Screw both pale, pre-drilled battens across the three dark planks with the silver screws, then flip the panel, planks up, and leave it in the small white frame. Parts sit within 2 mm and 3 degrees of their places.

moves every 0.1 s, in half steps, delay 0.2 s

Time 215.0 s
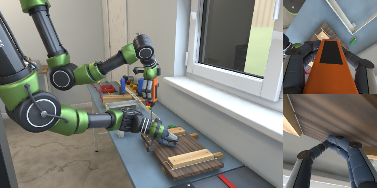C519 R532616432568565533432538563000t500495644i512503644m488505646e431551365 L509576465502600498545501589035t500527644i512474646m488474646e420551454

L472484652501482496500
L471486649500482498500
L471488649500482500500
L470490651500482502500
L472492652500484502500
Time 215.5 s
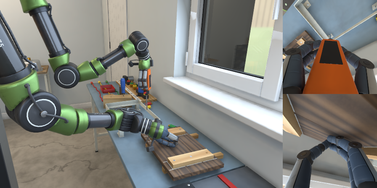C519 R532616432568565533432538563000t500495644i512503644m488505646e431551365 L504573500505600496533502594035t500527644i512474646m488474646e419551462

L472492652500484502500
L474492652497484504500
L473492650497482506500
L472490652497482506500
L469490649497484506500
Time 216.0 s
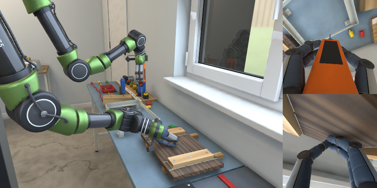C519 R532616432568565533432538563000t500495644i512503644m488505646e431551365 L498572535503600494520505598035t500527644i512474646m488474646e425547474

Rt500501500 L465488648497484506500
L455488645497482506500
L447490642499482506500
L436494636501482504500
L425496631502480502500
